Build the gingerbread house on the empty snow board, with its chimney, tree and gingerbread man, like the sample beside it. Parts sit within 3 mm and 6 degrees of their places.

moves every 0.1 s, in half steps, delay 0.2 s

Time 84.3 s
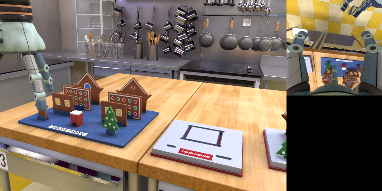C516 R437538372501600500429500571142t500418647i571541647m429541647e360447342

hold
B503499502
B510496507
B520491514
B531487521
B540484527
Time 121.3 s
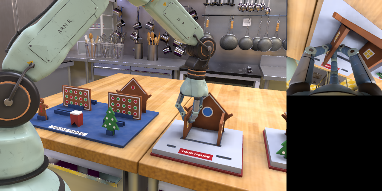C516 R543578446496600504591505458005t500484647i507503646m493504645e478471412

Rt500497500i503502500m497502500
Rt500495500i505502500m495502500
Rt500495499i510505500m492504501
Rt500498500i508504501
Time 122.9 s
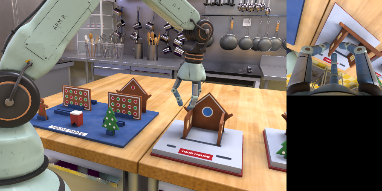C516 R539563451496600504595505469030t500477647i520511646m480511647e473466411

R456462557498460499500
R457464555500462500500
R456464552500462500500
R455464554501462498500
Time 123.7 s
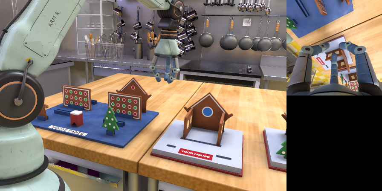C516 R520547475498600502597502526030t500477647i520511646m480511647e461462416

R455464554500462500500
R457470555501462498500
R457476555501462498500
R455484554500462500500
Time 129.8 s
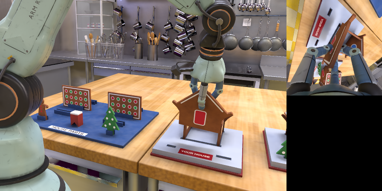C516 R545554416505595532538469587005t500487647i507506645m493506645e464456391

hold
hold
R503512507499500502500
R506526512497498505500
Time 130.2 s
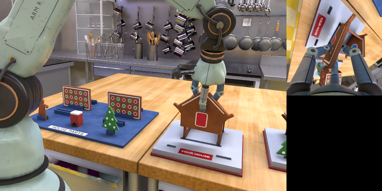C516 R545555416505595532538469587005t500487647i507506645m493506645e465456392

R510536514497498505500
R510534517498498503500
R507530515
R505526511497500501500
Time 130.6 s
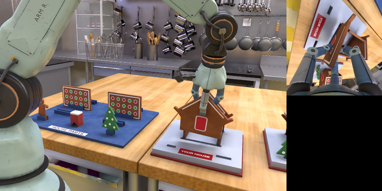C516 R547560418503595530538471588005t500487647i507506645m493506645e469458393

R503518507
R501512503
R498506499499500502500
R500502500493500503500
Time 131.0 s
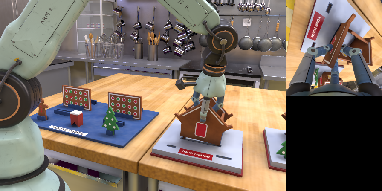C516 R548566421502596528538473589005t500487647i507506645m493506645e473461395

R508498513480500508500
R515496527469500513500
R521498536465500515500
R524500536465500512500
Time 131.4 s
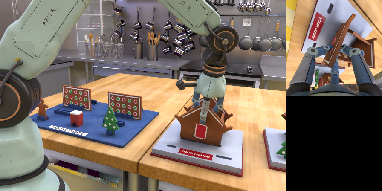C516 R549566422497598519538483591005t500487647i507506645m494506645e476464398

R512506528473502503500
R497510518483502493500
R489514509491500492500
R488516506497498493500
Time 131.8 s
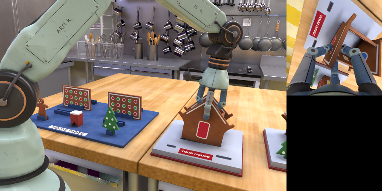C516 R552567428491600497540506592005t500487647i507506645m493506645e481470406

R495512504499500497500
R499504502
hold
hold
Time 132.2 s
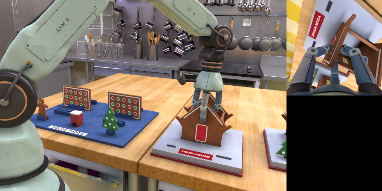C516 R550570429495600494540507592005t500487647i507506645m493506645e480470407

R498500499
R498502499t500507497i495496497m505495497
Rt500503499i498498499m502498499
Rt500499500i501500500m499501500
Rt500497500i503502500m497502500
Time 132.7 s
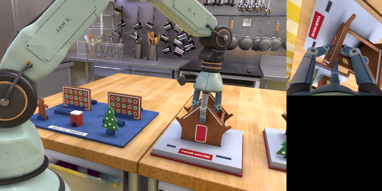C516 R550570429495600494540507591005t500487647i507506645m493506645e480470407

Rt500495499i505502500m495502500
Rt500495499i508503501m492503501
Rm493502501
Rt500499500i504501501m495501501
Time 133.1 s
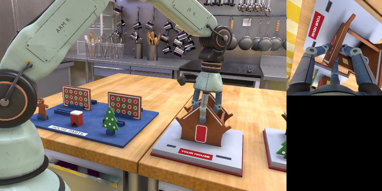C516 R550570429495600494540507591013t500483647i510508645m490508645e480470407

Ri502500501
Rm499500501
hold
hold
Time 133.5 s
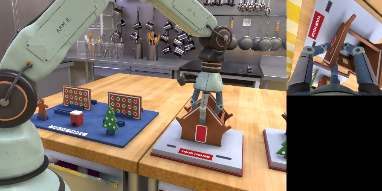C516 R550570429495600494540507591021t500481647i516510646m485510646e480470407

hold
hold
R500474500t500496500i504502500m496502500
R500444500
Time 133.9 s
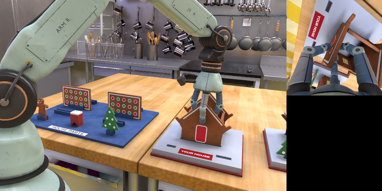C516 R550570429495600494540507591022t500481647i516510646m484510647e480470407

R497416501
R494398501
R478394504
R457408509500500500500
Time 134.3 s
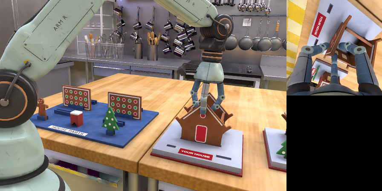C516 R550556430495600495540507591030t500477647i520511646m480512647e474465405

R428436516
R403474520501500498500
R392502523
R392520523503500499500
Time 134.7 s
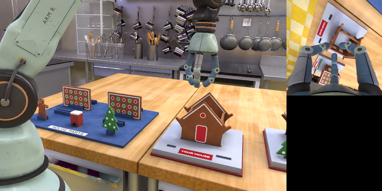C516 R538540432496600495540506591030t500477647i520512646m480512647e460456402

R394532524
R395538522503500499500
R396540523503500499500
R398540522503500499500
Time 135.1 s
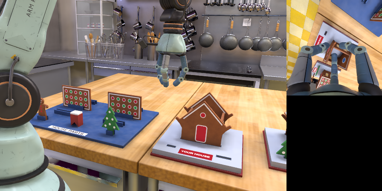C516 R518544437498600496540504592030t500477647i520512647m480512647e448452399

R398542521503500499500
R398542521503500499500
R402540522
R409538519503500499500
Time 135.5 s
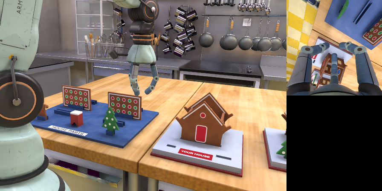C516 R492554442499600498540502592030t500477647i520512647m480512647e435448393

R428530516
R452520510
R475510505
R493502503502500501500
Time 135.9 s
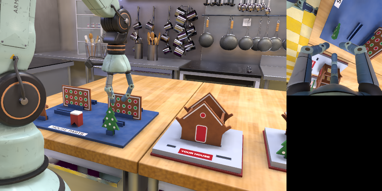C516 R476561446501600499540501592030t500477647i520512647m480512647e432447391

hold
hold
R503524502
R505552503502498501500t500504500i497498500m503498500
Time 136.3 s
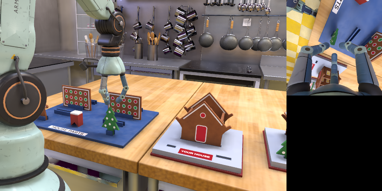C516 R473562447500600500540500592030t500477647i520512647m480512647e432447391

R503574502t500503499i496498498m504497498
R500582500t500504500i496498500m504497500
R498570499t500505500i496498500m504497500
R498550499
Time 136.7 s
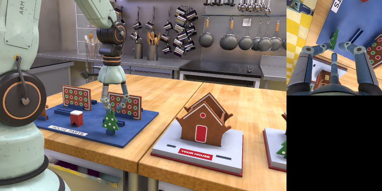C516 R473572447499600500539500592026t500479646i518511646m482511647e436449397

R498524499t500505500i497498500m504498500
R500506500t500505500i496498500m504498500
Rt500505500i496498500m504498500
Rt500499500i496498500m502499500
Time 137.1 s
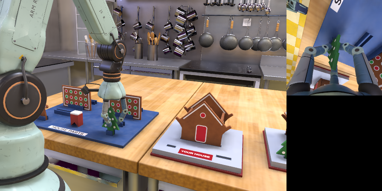C516 R473583447500600500539500592016t500485647i514508646m486508647e441452405

Ri496497500m500500499
Ri496496500
Ri495496500m499500500
Rt500502499i499499499m501499500
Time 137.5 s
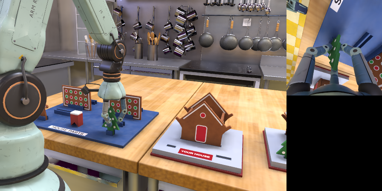C516 R473583447500600501539500592012t500484647i511507647m488508647e441452405

Rt500506498i495497497m505496498
Rt500509496i492495494m509494495
R500496500t500510495i491494493m510494494
R500478500500502500500i492493494m507495496
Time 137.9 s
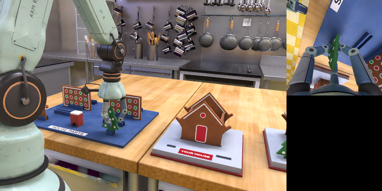C516 R473583447500600501539500592009t500485647i508506646m490506646e441452405

R502458497t500509496
R521448488504500501500i492493495m507495496
R545444477509498504500
R568456465514498505500
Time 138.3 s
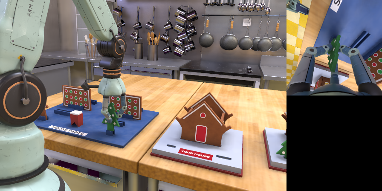C516 R473578447500600501540500592005t500486646i506506645m492506644e439450401

R584472456517498504500
R589484452518498505500
R591488453518498505500
R591492453517498504500
